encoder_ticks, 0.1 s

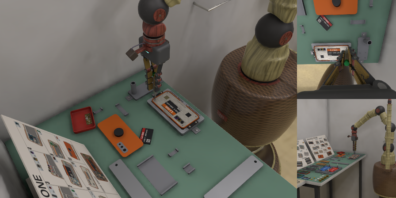R joints 7 -4 29 101 0 54 165, 507 -59 944, 1 0 -100, 14 -99 0, 10. Torso joints 90. Base. Camera 843 512 1567, -33 -61 -72, -86 51 -4
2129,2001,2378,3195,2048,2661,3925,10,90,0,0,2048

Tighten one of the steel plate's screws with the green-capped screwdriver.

2129,1999,2374,3194,2048,2669,3845,0,90,0,0,2048
